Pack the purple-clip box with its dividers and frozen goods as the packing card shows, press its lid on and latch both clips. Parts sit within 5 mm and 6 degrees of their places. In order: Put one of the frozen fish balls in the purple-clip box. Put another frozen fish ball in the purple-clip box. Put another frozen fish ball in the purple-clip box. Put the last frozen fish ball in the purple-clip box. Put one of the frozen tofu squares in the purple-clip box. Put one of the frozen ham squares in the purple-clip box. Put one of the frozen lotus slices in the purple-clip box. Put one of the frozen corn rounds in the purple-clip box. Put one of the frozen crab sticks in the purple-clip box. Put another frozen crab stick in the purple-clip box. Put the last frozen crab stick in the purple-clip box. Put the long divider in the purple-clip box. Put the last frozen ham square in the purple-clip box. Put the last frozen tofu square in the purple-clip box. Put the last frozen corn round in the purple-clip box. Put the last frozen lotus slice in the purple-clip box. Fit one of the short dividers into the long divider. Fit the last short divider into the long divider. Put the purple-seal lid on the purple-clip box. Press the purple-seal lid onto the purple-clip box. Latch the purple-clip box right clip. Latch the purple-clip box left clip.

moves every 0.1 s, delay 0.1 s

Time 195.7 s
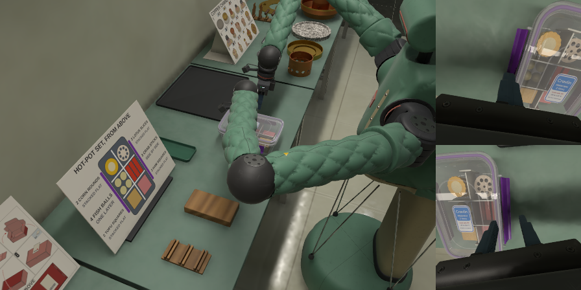C541 R543731573486599492516510598040e605622677 L524738526500600500538500592000e523659402

R502502503496485510500 L508479514500509500500
R502502502496485510500e514529523 L511488525500515500500
R501503503495486510500e516538526 L512495530500517500500
R500503503495485511500 L513498532500518500500
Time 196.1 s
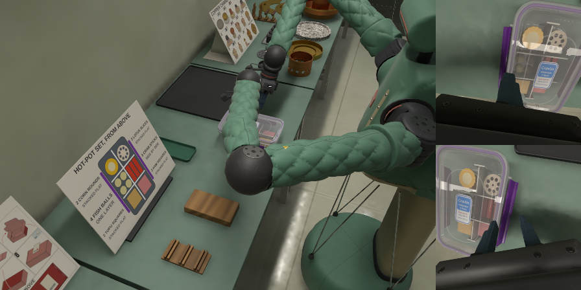C541 R543733574474595482491516598040e612630686 L527730532500600500549500587000e521656408

R501502503496485511500 L513499531500518500500e488499536
R502501501496486510500 L513500527500517500500e489501533
R502502500495486510500 L510507520500513500500e490509526
R502502500495485510500 L506514512501508500500e493512517
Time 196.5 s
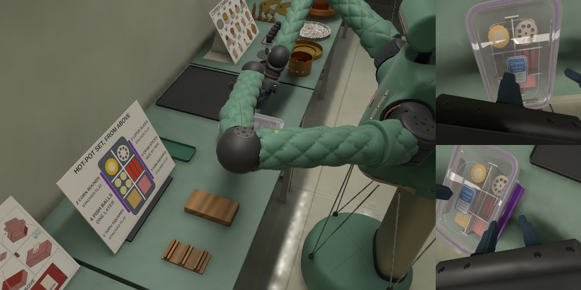C541 R543734575465589469467520592040e621641694 L532730546500600499571500571000e516655423

R502502501496485510500 L503514504501504500500
R502502501496485510500e518528514 L501510500
R502501501495485510500e519533515 L501507499
R502502501495485510500 L501507499
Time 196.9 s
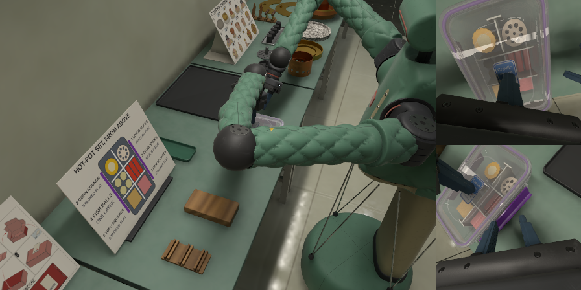C541 R543736576461580455444518581040e630650700 L534736549500600500576500565000e514658427

R502502501495485511500 L501507499
R503502501496485511500 L501505499
R503502501496486510500 L501493499
R502501501495485510500 L501480499501501500540
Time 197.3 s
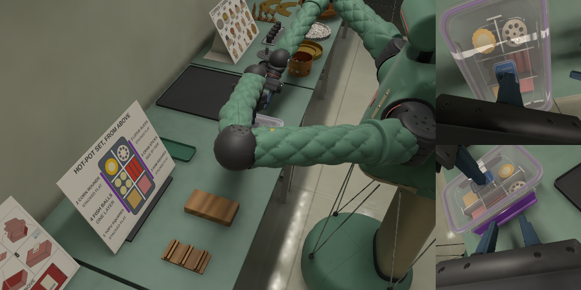C541 R544737577461571441424513564040e638659705 L534736549500600500576500565000e514658427

R503501501495485510500 L499476495504506501500
R505500500496486510500 L497482490507512501500
R504500500497488508500 L496491486508516501500
R502500499498491506500 L496497486508517501500
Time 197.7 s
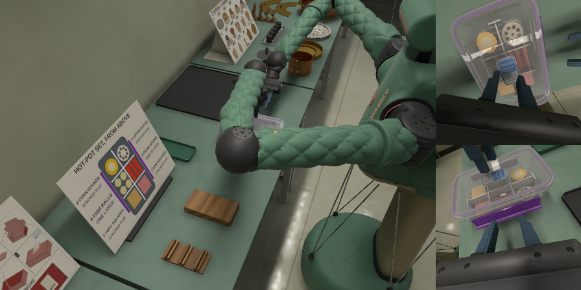C541 R545738578466561428411504546040e644668708 L533729548499600506582497557040e516657420

L494500487509517501500
L495500488509516502500e509514472
L496499488509517502500e510513472
L496498488509517501500e511514472
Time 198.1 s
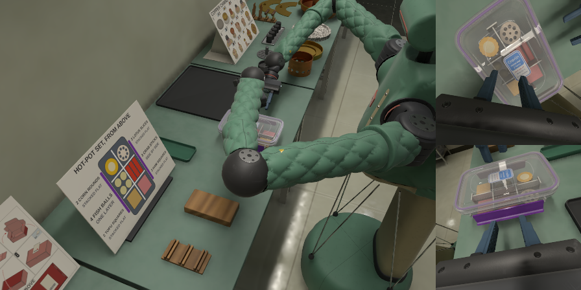C541 R546739578469557424408500538040e646673708 L530728542500598518594494534040e520662407

Re496503499 L496499488509516501500
R501499499 L496500487509516501500
R501499499 L496500487509517502500
L496499487508517502500
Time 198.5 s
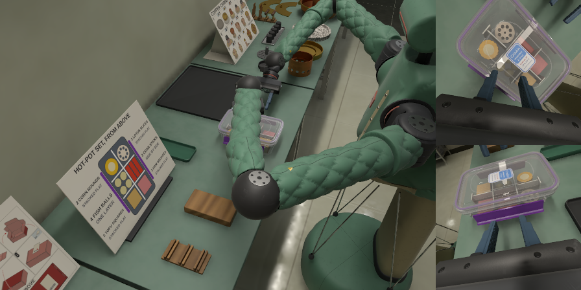C541 R546739579469557424408500538040e646673708 L528728537505595531599492508040e526668394

L497499487508517501500
L497499487509516501500
L497499487509516501500
L496500486509516501500e512512482
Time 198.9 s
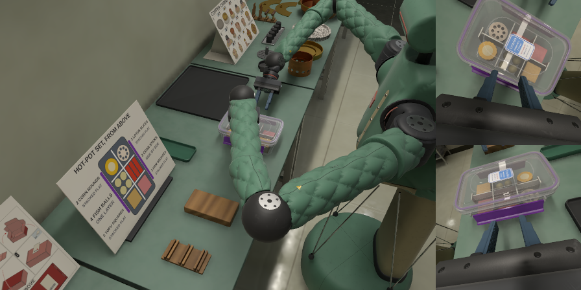C541 R546739579469557424408500538040e647673709 L526728532512591541598496481040e532674384

L496504487512512499500
L497508487514507497500
L497512487516504495500
L497512489516501494500
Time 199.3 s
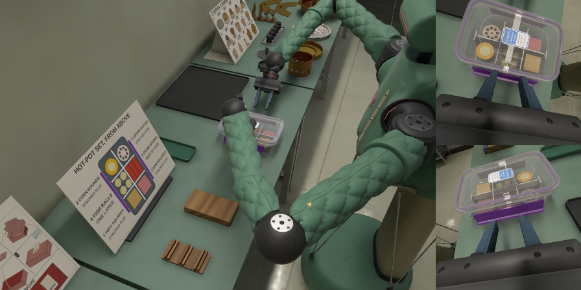C541 R546739579469557424408500538040e646673708 L524731526521582553593500463040e539681374

L496513489516500494500
L496511489516500494500
L498510491513500495500
L499506494509500496500
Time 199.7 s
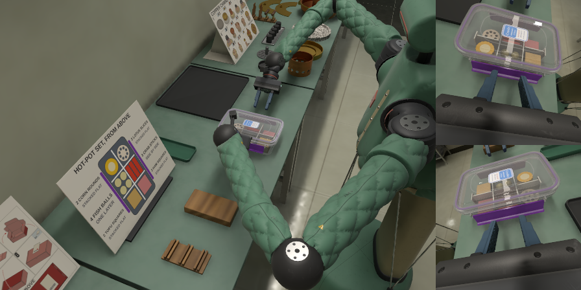C541 R546739578469558424408500538040e646673708 L522736521529565570592500462040e549692364

L499503497505500498500
L500500499502500500500
hold
hold
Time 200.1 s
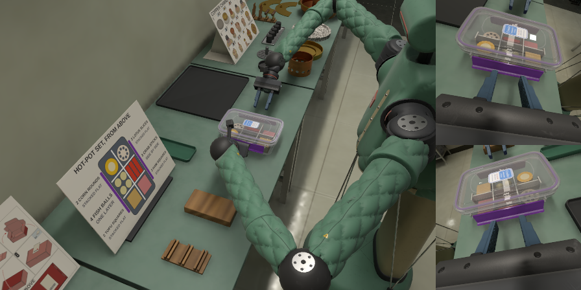C541 R546739578469558424408500538040e646673708 L522739520531558576592500462040e552696361

hold
hold
hold
R501499499
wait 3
R500504498 L501503501
R498510497 L501510503
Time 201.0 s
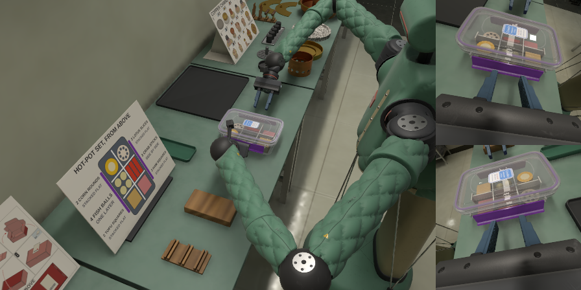C541 R546739578469558424408500538040e646673708 L522739520531557576593500462040e552696361

R497517496 L501518504e494507507
R498524495 L501524504e494508507
R499525494 L502524504
R499522492 L504522507
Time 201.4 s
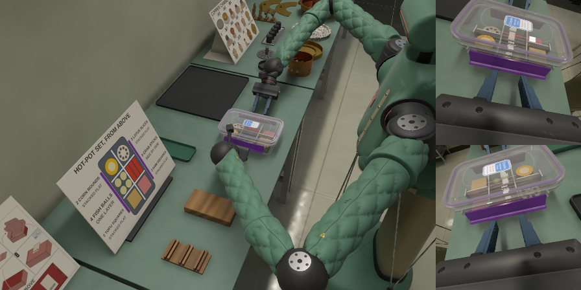C541 R544746577469558424408500538040e642675707 L522746521531557576592500462040e550698363

R497515489500499501500 L506515510
R496510486e475501492 L507511513
R496505485500500500500 L506506514
R496500486 L506502513
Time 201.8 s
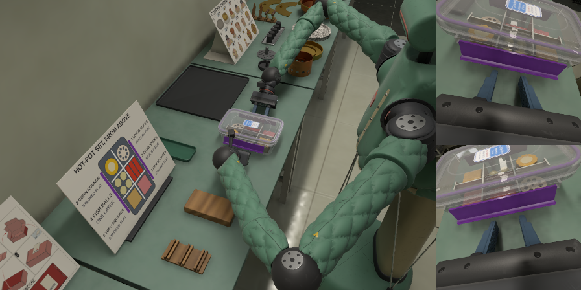C541 R543754572469557424407500537040e634677705 L524754526531557576592500462040e548702366

R498498491 L505499508
R500497497 L502497502
R502496502 L500495498
R503494504 L499493496
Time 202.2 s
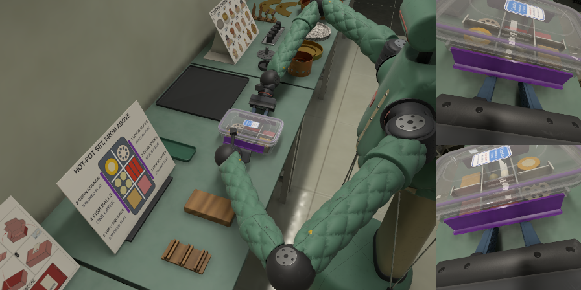C541 R541755568469557424407500538040e628674703 L525755529531557576592500462040e546703369

R504493505 L499492494
R504491506 L499492493
R504491507 L498492493
R504491507 L498491493
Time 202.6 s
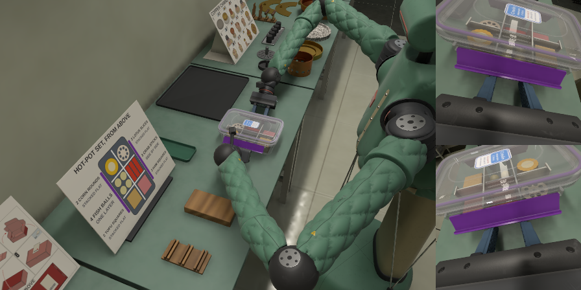C541 R542752571469557424407500538040e633675705 L524752527531557576593500462040e547702367

R504491506 L498490493
R503491505 L498490494
R502490504 L499489495
R502488502 L500488497
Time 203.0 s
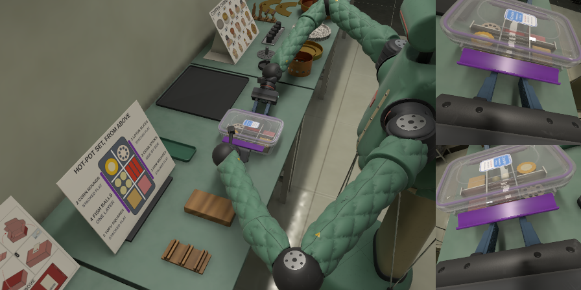C541 R543749574469557424407500538040e638675706 L523749524531557576593500462040e549700365

R502486500 L501486499
R501485498 L501484502e495493503
R500483497 L502483503
R500483497e495492498 L502484503
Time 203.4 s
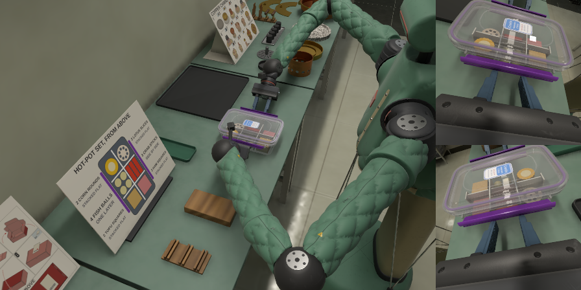C541 R544744574469557424407500538040e640674707 L523743524531558576593500462040e549698364

R500488497e494493498 L502488502
R500493497e494498498 L502493501
R500497497e493501498 L502497502
R499498496e491502497 L503498504
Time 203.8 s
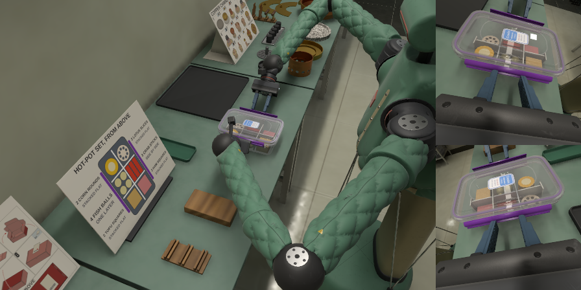C541 R543739573469557424407500538040e639670706 L523739524531558576593500462040e549696364

R499498495 L503498505
R499500494 L503499505
R499500493 L504500506
R499501493 L504501507
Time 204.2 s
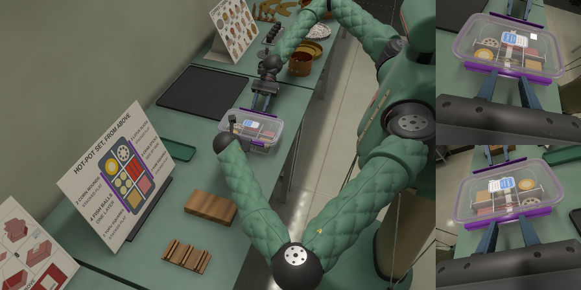C541 R542738572469557424407500538040e637670706 L524738526531557576593500462040e548696365

R499501492 L504501507
R498502492 L504501507
R499502494 L503501505
hold
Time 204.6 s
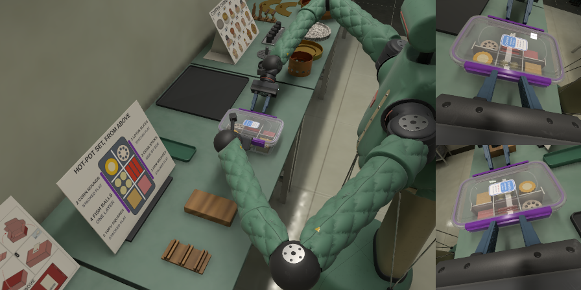C541 R542737570469557424407500538040e635669705 L525737528531557576593500462040e547696367

hold
R502501498500501500500 L502500501
R505499501 L501499497500501500500
R508496506 L499496492
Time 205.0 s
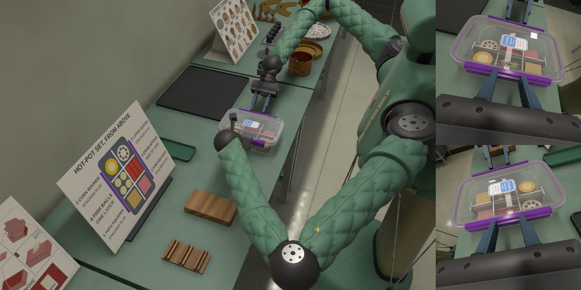C541 R542737570468557424408500538040e635668705 L524737528531558576593500462040e546696367

R508492510502500499540 L497491488499501500540
R507486512506500498540 L496485487494500502540
R506480511511500496540 L496480488489500505540
R506477510514500494540e494467494 L497477489486500506540
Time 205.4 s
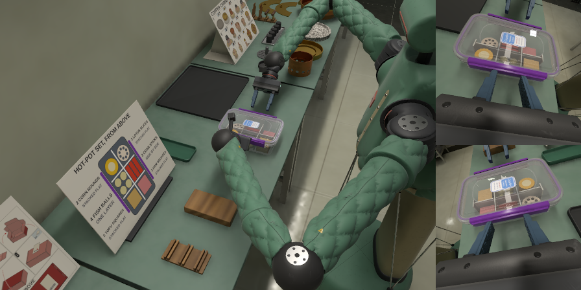C541 R544734574469561427408500539067e641666707 L523734523531561573592500461052e548693364

R505475510516501493530e491464492 L496476489485500506536
R505475511516500494500e491467491 L496475489484500507500
R505475511515500494500e490469489 L496475489484500507500
R505479509513500495500 L498479491488500505500
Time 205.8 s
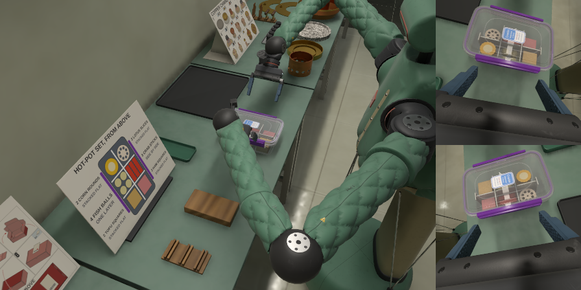C541 R547724579475578442408500539110e640652704 L521724519524578558592500461109e545682367

R504485506509500496500 L499485494491500503500
R502492502505500498500 L500492497495500502500
R501497501 L500497499
hold
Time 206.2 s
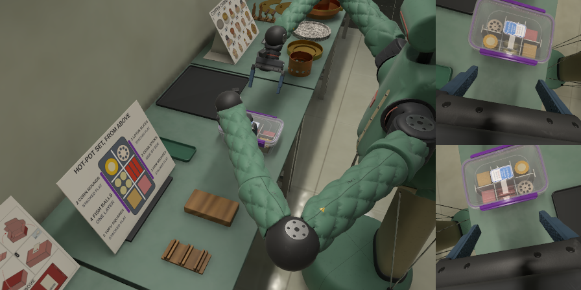C541 R548718582480586454408500539110e638643701 L520718516519586546592500461109e543676369

hold
hold
hold
hold
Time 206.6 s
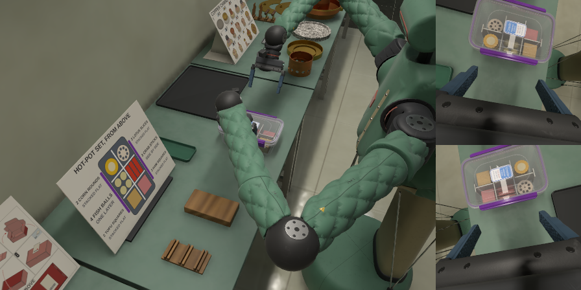C541 R548718582480587454408500539110e638643701 L520718516519587546592500461109e543676369

hold
hold
hold
hold
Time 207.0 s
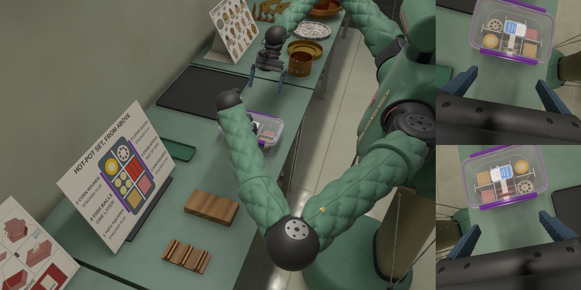C541 R548718582480587454408500539110e638643701 L520718516519587546592500461109e543676369

done
